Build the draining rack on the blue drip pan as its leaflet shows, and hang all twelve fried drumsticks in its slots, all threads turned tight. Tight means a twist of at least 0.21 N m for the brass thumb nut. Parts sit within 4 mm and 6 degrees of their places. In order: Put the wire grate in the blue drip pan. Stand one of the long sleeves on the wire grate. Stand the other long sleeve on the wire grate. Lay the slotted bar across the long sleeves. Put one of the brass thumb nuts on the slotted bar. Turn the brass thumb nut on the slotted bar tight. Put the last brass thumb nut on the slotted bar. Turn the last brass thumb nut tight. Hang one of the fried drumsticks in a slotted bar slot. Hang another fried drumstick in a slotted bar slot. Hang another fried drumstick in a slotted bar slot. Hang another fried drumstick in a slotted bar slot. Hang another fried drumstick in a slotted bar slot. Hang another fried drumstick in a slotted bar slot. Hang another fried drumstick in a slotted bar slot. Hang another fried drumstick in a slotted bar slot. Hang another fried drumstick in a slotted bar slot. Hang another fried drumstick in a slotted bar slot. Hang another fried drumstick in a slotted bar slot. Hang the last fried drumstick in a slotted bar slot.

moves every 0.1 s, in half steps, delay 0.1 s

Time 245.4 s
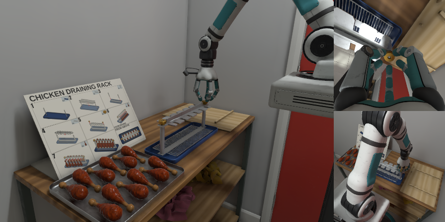C518 R548572527501600500584500554036t500474647i525492647m515521646r484521646l475492647e596431483

R502516501
R503512500500500503500
R503506500
R503500500500500500500
hold
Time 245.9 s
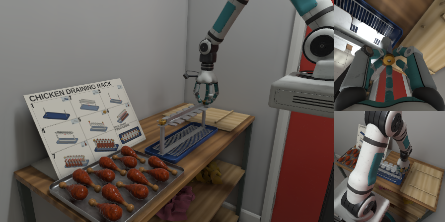C518 R548575528500600500584500554036t500474647i525492647m515521646r484521646l475492647e595433485

hold
Rt500503500i497501500m499498500r501499500l502501500
Rt500505500i495501500m497495500r503496500l505502500
Rt500505500i495501500m495493500r505493500l509503500
Rt500505500i494501500m497496500r503496500l505501500
Rt500505500i495502500m497496500l505501500
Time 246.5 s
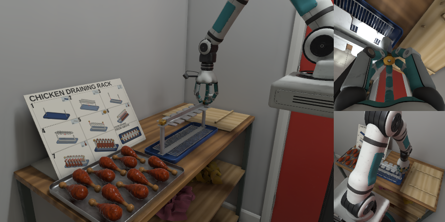C518 R548575528500600500584500554027t500479647i520493647m512517647r487517647l480494647e595433485

Rt500504498i495502497m497496497r504495497l505502497
Rt500509495i488504493m492489493r508489493l513504493
Rt500511494i485505491m490487491r510486491l516505491
Rt500510494i486505492
Rm491488492l514505492
R503498500500504500500
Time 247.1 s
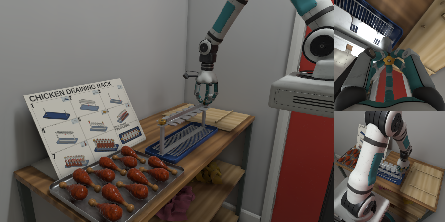C518 R548575528500600500584500554024t500480646i518494646m511516646r488517646l481494646e595433485

R503498500500516500500
R503498500500528500500
R502498501500534500500t500510495i487506492l515504492
R502498501500536500500t500511494i485508490m488487490r509484490l517503490
R502498501502536501500t500513493i483510489m486486489r509482489l520502489
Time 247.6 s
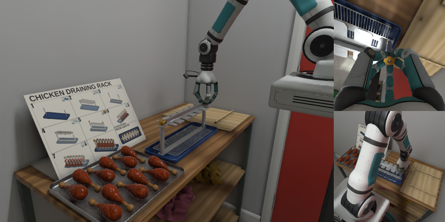C518 R548575528500600500595500532023t500481646i518491646m513514646r490517646l481497646e595433485

R502498501502534501500i483512488m484486488r510481488l521502488
R502496501500534500500t500513493l521501488
R502496501500530500500i483513488r509481488
R502498501500518500500l521500488
hold
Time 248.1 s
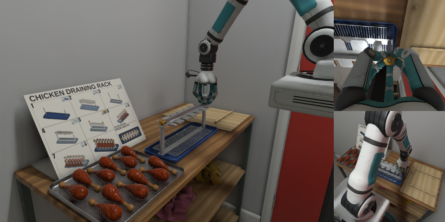C518 R548575528501600500600499505023t500481646i518491646m513514646r489517646l481497646e595433485

Ri484514488m483487488l522499488
hold
Rt500509496i488507493m489491493r506487493l514501493
Rt500502499i497502499m498497499r502497499l504500499
Rt500499500i500499500m501500500r500501500l499500500
Ri501500500
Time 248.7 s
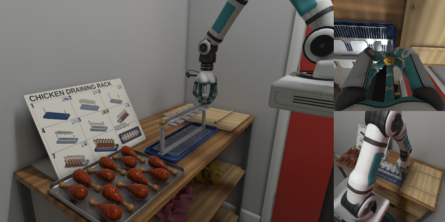C518 R548575528501600500600499505025t500480646i518491646m514515647r489518647l480496647e595433485

Rt500499499m500501499l500500499
Ri501500499m500501499r500500499l500499499
R503498500t500498499i502500499m501502499r499501499l499499499
Rt500499500m501501500
Ri501500500
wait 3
Ri501501500m500501500l499499500
Rt500499501i502501501m500502501r499500501l499498501
Rt500498501i502502501
Rr499500501l500498501
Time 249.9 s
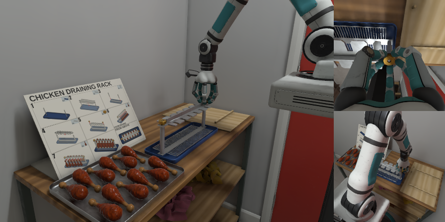C518 R548575528500600500600500505032t500476646i523492647m515519647r486520647l477494647e595433485

R503500500
Rm499501500l500499500
Ri501500500m500501500r499500500l499499500
R503498500499482502500t500499500l499498500
R503498500499458502500
R503498500502438501500m500501500l499499500
R503498500502428501500
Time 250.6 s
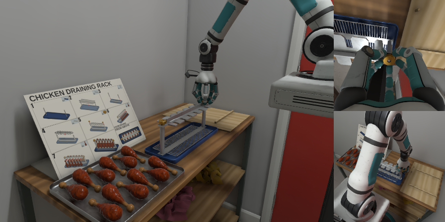C518 R548575528500600500597500526034t500475646i524492647m515520647r486520647l476492647e595433485

R503498500500448500500
R503498500500478500500
hold
hold
Rt500502500i498501500m498497500r502498500l502501500
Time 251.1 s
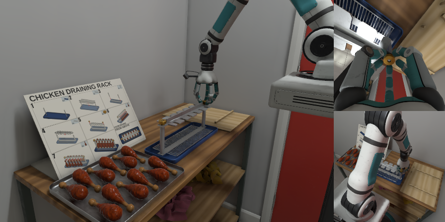C518 R548575528500600500584500554034t500475646i524492647m515520647r485520647l476492647e595433485

Rt500505500i495502500m497495500r503496500l504502500
Rm497495500r503495500l504502500
Rt500505500i495502500m496495500r503495500l505502500
Rt500499500i497501500m499499499r503496500l505501500
Rt500504498i494502497m496494496r504495497l505501497
Rt500510495i487504493m491488492r508489492l512504493
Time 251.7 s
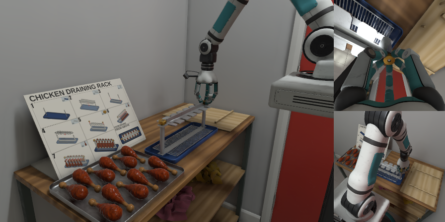C518 R548575528500600500584500554026t500478647i520494647m513517647r489516648l480493647e595432484

Rt500514493i482506489m488484489r511485489l516506490
Rt500511494i485505491m490487491r509488491l514505492
Rt500510495l513505493
R503498500500504500500i486504492m490487492
R503498500500518500500
R503498500500530500500
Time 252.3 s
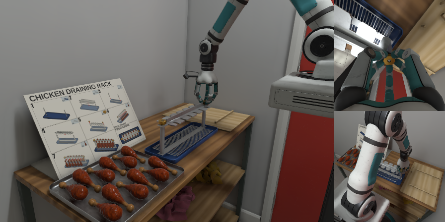C518 R548575528500600500586500552023t500480646i519494646m512516647r489515646l481494646e595433485

R502498501500534500500t500511494i484505491m489486490r508486491l514505492
R502498501500534500500t500513493i482507489m486485489r508484490l516504491
R502498501500536500500t500515492i481509488m484484487r508481489l518502490
R502498501500536500500i481511488l519501490
R503496500500534500500i483512489r506479488l520499490
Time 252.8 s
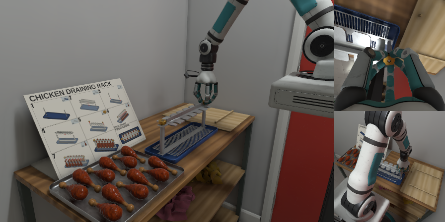C518 R548575528500600500598500522023t500480646i516490646m513513646r492517646l480498646e595433485

R501496498500530500500i484514489m483487488l521497489
R501496498500518500500i485516489m482488489r504478488l521495489
Ri486518489m481489489r502477488l521493489
hold
Ri486520488m480490488r500475487l522491489
Rt500509495i489512493m489491493r502484492l515497493
Rt500502499i498503499m497498499r500496499l504499499
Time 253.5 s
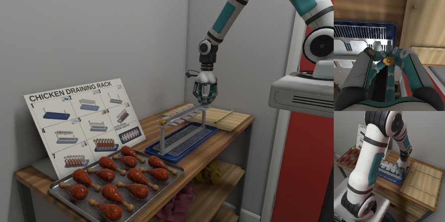C518 R548575528500600500600500506024t500480646i516488646m516512647r494519646l480499646e595433485

Rt500499500i501500500m500501500r500501500l500501500
Rm500501500r499500500l499500500
R503498500t500499500r499500500
Ri501500499m499501499r498500499l499499499
Rt500498499i502500499m500502499r498501499l498498499
Rr497501499
Rt500499500l499499500
Ri502501500m500501500
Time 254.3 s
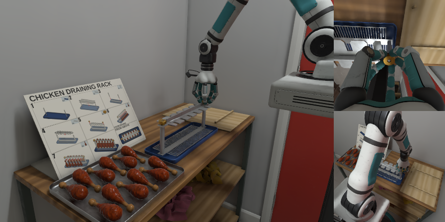C518 R548575528500600500600500505029t500477645i519488645m516515646r492521645l477497645e595433485

Ri503502501m500503501r497500501l500498501
Rt500499500i503503501m499504500r496499501l500497501
Ri503503501r496499501l500496501
Rm499503501r497499501
Rt500500501m499502501
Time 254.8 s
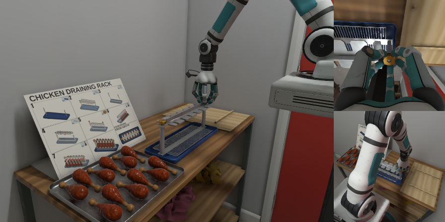C518 R548575528500600500600500505032t500476646i522492646m515519646r487520646l477494646e595433485

R503498500500494500500t500499501i502500501r498501501l499499501
R503498500500470500500m500501500r499501500
R502498501499446502500t500499500
R502498501499432502500l500499500
R503498500500436500500
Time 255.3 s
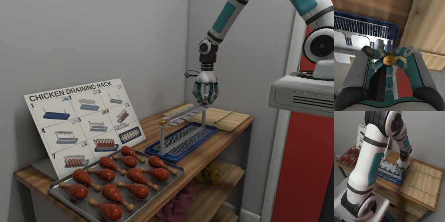C518 R548575528500600500594500533034t500475647i524492647m515520647r485521647l476493647e595433485

R501498498500462500500
hold
R503500500
hold
hold
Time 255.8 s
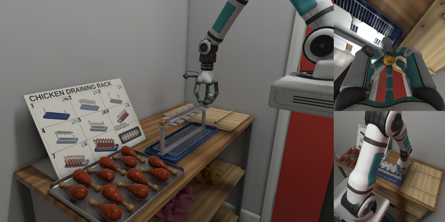C518 R548575528500600500584500554035t500475647i524492647m515520647r485521647l476492647e595433485

Rt500501500i499501500m499499500r500499500l501501500
Rt500505500i496502500m497496500r502496500l504502500
Ri495502500r503496500l505502500
Rt500505500i495502500m497495500r503496500l506502500
Rt500501500i494502500m496495500r503496500l506502500
Rt500502499i497501499m498497499r501498499l503501499
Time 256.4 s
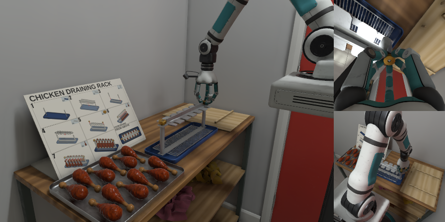C518 R548575528500600500584500554026t500478647i520494648m513517648r488517647l480494648e595433485

Rt500509495i488504493m492490493r506491494l512504493
Rt500515491i480506487m487483486r511484488l521507486
Rt500518490i476508484m485479484r514481486l525508483
Ri477507485r513482487l524508484
Rt500516491m486480485
R502496501500510500500
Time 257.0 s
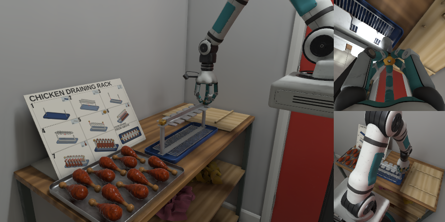C518 R548575528500600500585500553023t500481646i518494646m512516646r489515646l482494646e595433485

R502496501500524500500l523509485
R502496501502532501500
R502496501502536501500
R502496501500536500500i478509485m483482485r509481487l523505485
R503496502500536500500i478511485l523502486
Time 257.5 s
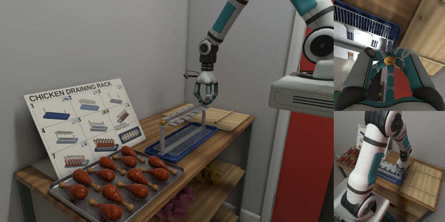C518 R548575527500600500596500529023t500480646i517491646m514515646r493517645l482498646e595433485

R503496502500536500500m481483485r506479488l523500486
R503496500500534500500i481514486r505478488l524499486
R503496500500524500500i482516487m481486486r504477488l525497486
Ri483518486m480487486r503476487l526495485
R503494500500504500500i483519486m479488486r501476487l526493485
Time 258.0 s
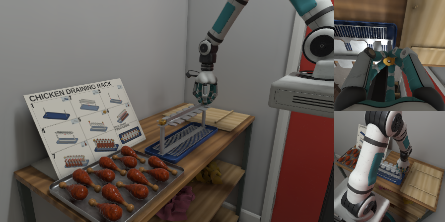C518 R548576528500600500600500506022t500481646i515489645m515512646r494518645l481499646e595433485

Ri484520486m478489486r501475487l526492485
Rt500515492i483516487m482487487r503478488l525495486
Rt500507497i493509495m492494495r500489496l511499495
Rt500499500i500500501m501500500r500500501l500501500
Ri501500500r499500500l499500500
Rm500501500r499500500
Rt500500499i501501499r499500499l500499499
Rt500499499i502501499m500502499r498501499l499499499
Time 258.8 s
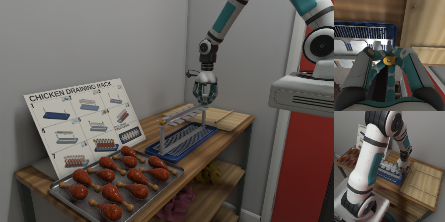C518 R548575528500600500600500505027t500478646i518487646m516513646r494520646l479499646e595433485

Rt500498499m501502499r498501499
Rl499499500
Rt500499500i501500500m501501500
Rt500501500
Rt500500501i502501501m500501501r498500501l498498501
Ri503503501m499503501r496499501l499496501
Rt500498501i504503501m499504501r495500501l498495500
Rt500495500i506502500m500506500r494503501l496495500
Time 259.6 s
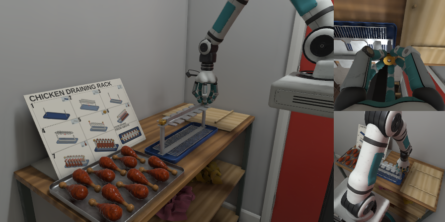C518 R548575528500600500600500505031t500476646i521490646m516517646r489520646l477496647e595433485

Ri505500500m501505500r495503501
Ri504500500
hold
R502488501
R502474501l500499500
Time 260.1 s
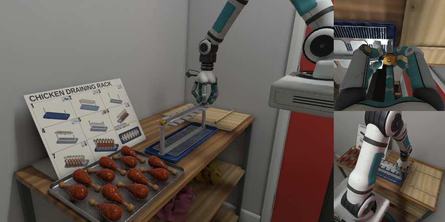C518 R548575528500600500600500505040t500472646i527491646m517522646r484523647l473492646e595432484

R503460500m500501500
R504452498
R503456500
R502464501
R502478501
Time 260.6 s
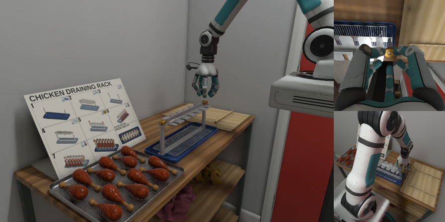C518 R548564528500600500600500505041t500472646i527491646m517523646r484523647l473491646e601428479

hold
hold
hold
Rt500495502i508498503m503504502r496504502l493498503
Rt500478506i531490506m513518506r487518505l469490506
Rt500456505i557482500m525535505r477532504l443481500
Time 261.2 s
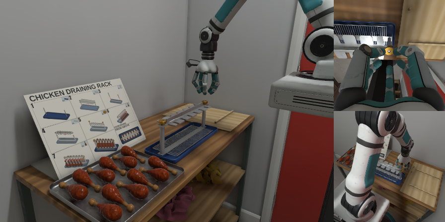C518 R548563528500600500600500505045t500469647i530490648m518525647r482525648l470490648e601428479

Rt500448499i572477484m529541500r470541500l427476484
Rt500458495i558481478m524533495r476533496l442481478
Rt500479495m515521494r483522494
Rt500491497i515495489l486496489
Ri506498495r496505498l493498494
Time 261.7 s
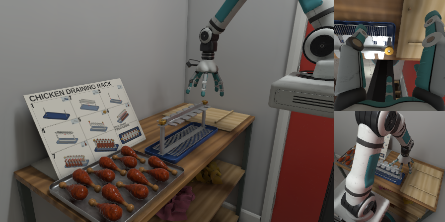C518 R548563528500600500600500505158t500411648i608465633m551570648r449569648l392465633e601428479

Rt500501499i503499497m500501499r500501499
R501496498t500508500m498497500r503497500
R501494498t500511500i501500499m496494500r505493500
R503494500t500512500m494492500r506492500
Rt500509500m494491500r506491500
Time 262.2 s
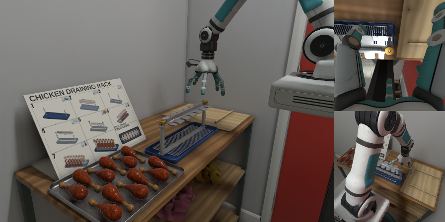C518 R548562528500600500600500505146t500421647i612464629m548567647r452566647l387463629e601427479

Rt500506500m494491500r506491500
Rt500504500m494491500r506491500
Rt500504500m493491500r507491500
Rt500505500m493491500r507491500
Rt500507500m493491500r507491500
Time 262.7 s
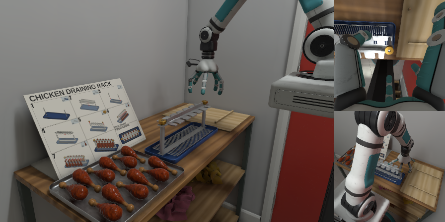C518 R548562528500600500600500505121t500429647i613464629m540555647r461554647l387463629e601427479

Rt500508500m493491500r507491500 B500502500
Rt500508500m493491500r507491500 B499510500
Rt500508500m493491500r507490500 B499523500
Rt500508500m493490500r507490500 B498535500
Rt500508500m493490500r507490500 B497545499
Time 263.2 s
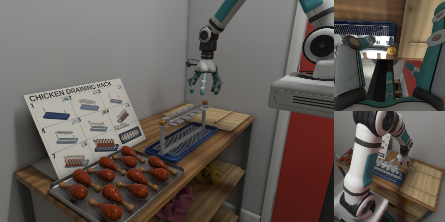C518 R545562523500600499600500505092t500440647i613464629m530542647r471541647l387463629e596427471

Rt500509500m493490500r507490500 B497552499
Rt500510500m493490500r507490500 B497556500
Rt500511500m493490500r507490500 B497557500
Rt500511500m493490500r507490500 B497555499
Rt500511500m493490500r507490500 B497550499
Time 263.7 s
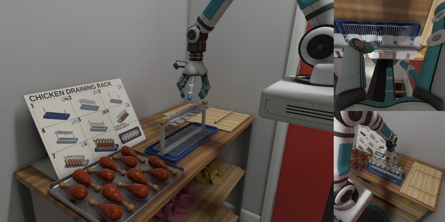C518 R528562498500600500600500504059t500455647i613464629m520528647r481527647l387463629e579427447

Rt500511499m493490499 B497542500
Rt500511499m496495499r504495499 B497532500
R505498504t500511499m497496499r503496499 B498521500
Rt500512500 B500509500
Rt500502500
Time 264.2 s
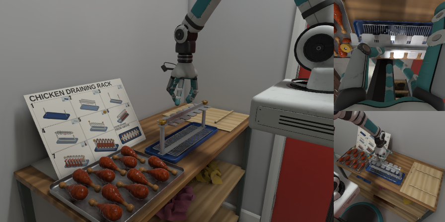C518 R518562482500600500600500504032t500472646i613464629m513518646r487517646l387463629e571427434

Rt500502498i498501502m497496498r503496498l503501503
Rt500501500i501500500m500499500r500500501l501500500
Rt500504501r500501501l500500499
Rt500502501m501501501r499502501l499500499
Rt500502500
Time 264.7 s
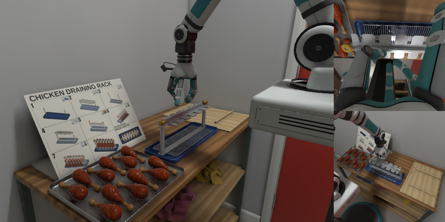C518 R518562483500600500600500504026t500477647i613463629m512516646r489516647l389464630e571427434

Rt500503498i498500502m498498499r502498498l500500501
Rt500501500i499500500m500501500r499500500l500499500
Rm499500500r500499500l501500500
R501498498t500503499i498501502m498498499r502497499l502501502
R490502483t500504498i497501503m498497498l506502505
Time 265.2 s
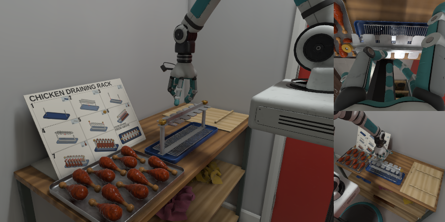C518 R518562483500600500600500504024t500479646i610464632m511516646r488516646l388463630e571427434

R477506460t500501501i502499498m501501501r499501501l499500499
R462510437500498500500i504499496r498503501
R448512419i504499496
R439516407500496500500t500499500
R437518403499492502500i502499498
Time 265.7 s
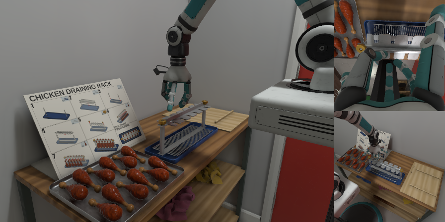C518 R508565467501600500600499505024t500480647i609465632m511516647r488516646l388464629e565428428

R438520402499490502500
R438520402499488502500
R436524402499484502500i504499496
R436526402499478502500
R437528403499474502500
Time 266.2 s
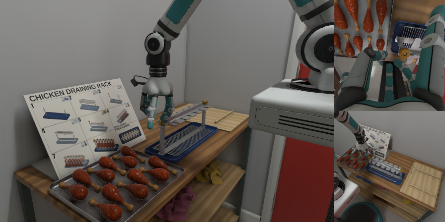C518 R490571440501600500598499518025t500480646i609465632m511516647r488517647l388463629e553433419

R439528405499468502500i502499498
R439532405499460502500
R440536406499454502500
R439538407499452502500i504499496
R438536406499452502500
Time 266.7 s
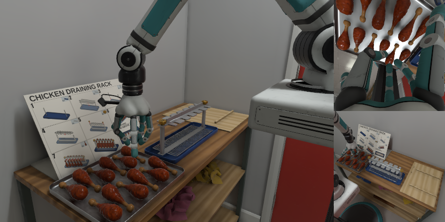C518 R472581413500600501586499552025t500480646i609464632m511516647r488517647l388463629e539443408

R436532405499460502500
R438526406499470502500i503499497
R442526414499488502500
R448528426499506502500
R466534455499510502500
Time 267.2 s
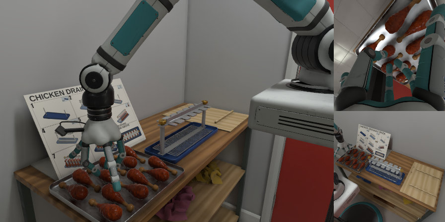C518 R455590388500600501570499572025t500480646i610465632m511516647r488517647l388463629e527458396

R489536482
R501524498
hold
hold
hold
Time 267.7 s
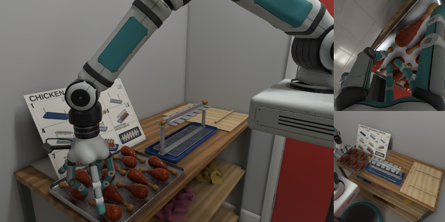C518 R452596384500600500572500569025t500480646i610465632m511516647r488517647l388463629e525462394

hold
hold
hold
R502496501
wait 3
R503516500
R506536499
R506546499
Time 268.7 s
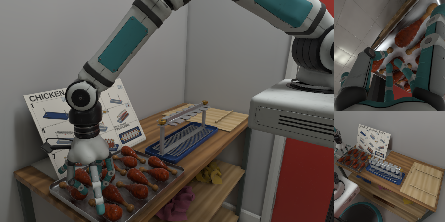C518 R452600384500600500572500569025t500480646i610464632m511516647r488517647l388463629e523465394

R504542498
R503532500
R503522500
R504512501
hold
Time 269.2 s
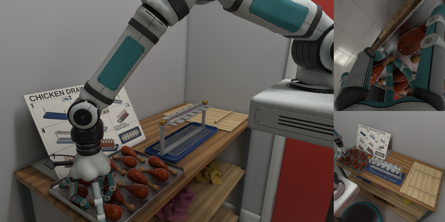C518 R452608383500600500572500569025t500480646i610464632m512516647r488516646l388463629e521470394

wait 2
Rt500503500m498497500r502497500
Rt500505500m497496500r503496500
Rm497495500
Rt500499500m499499499r503496500
Rt500499500r503496500
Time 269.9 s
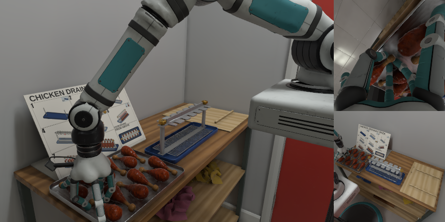C518 R452609383500600500572500569019t500482647i610464632m510514648r490513647l388463629e521470394

Rt500503499m498496498r501498499
Rt500508497i500500499m496494498r502498498l502501502
Rt500509496i497501502r501498497l505502504
Ri495501504r502497498l506502505
Ri496501503m498494497r501496498l506502505
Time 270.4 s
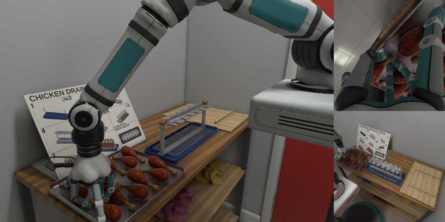C518 R452608383500600500572500569016t500483647i606466635m509514648r492513646l391465632e521470394

R503486500t500506497i497501502l505502504
R503464500i498501502l506502504
R508438496l506502504
R514416491
R518406489m499493497l504501503
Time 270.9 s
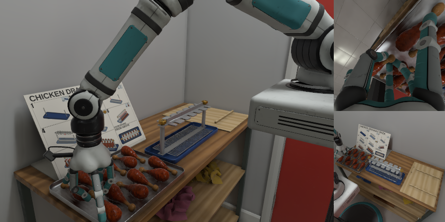C518 R454594382499600500572500569015t500483646i601467639m509514647r492510645l400468638e525461394

R520402487
R520404503500490497500i500500499r501499499l504501503
R522406531500472497500l504501503
R521426566498454499500l505501503
R518462596500436500500
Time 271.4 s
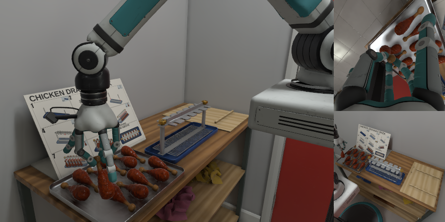C518 R459572391500600500552501586014t500484646i598468642m510513647r492509644l405469642e537445398

R514488615501426498500
R513496620501424498500
R518496620500424500500
R524494618500426500500m496494497r501500500
R530492617500428500500
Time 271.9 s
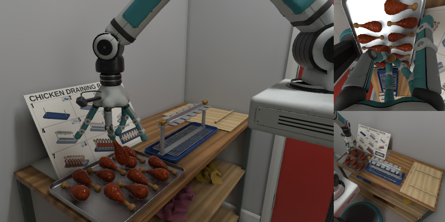C518 R463571421500600500490501599014t500484646i597469642m510513648r493509645l406469643e540442412

R534492615500430500500
R539492611502432501500
R545492611502434501500
R550490610501438498500
R554488608501440498500
